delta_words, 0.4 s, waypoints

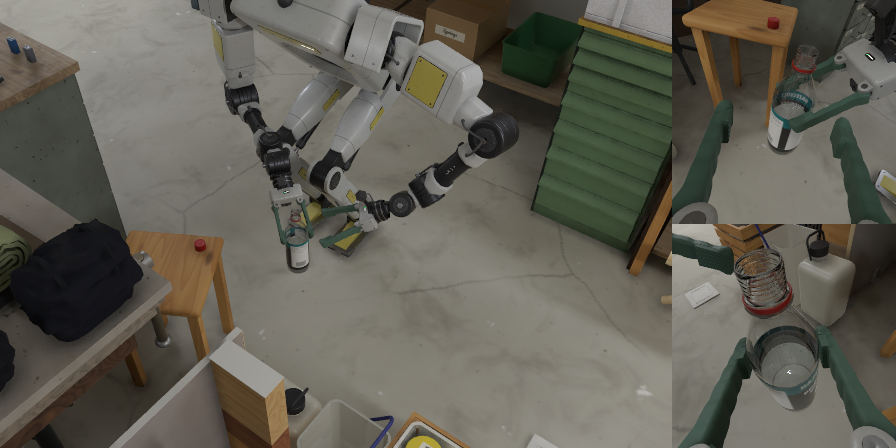R -123 1483 1439, 27 50 -83, -95 0 -31, 71. L -32 1427 1420, -91 42 3, 3 0 100, 114. Camera 1923, 0 70 71, 100 0 0

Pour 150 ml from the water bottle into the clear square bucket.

R up 1 tipaway 0 close 7 L down 8 away 2
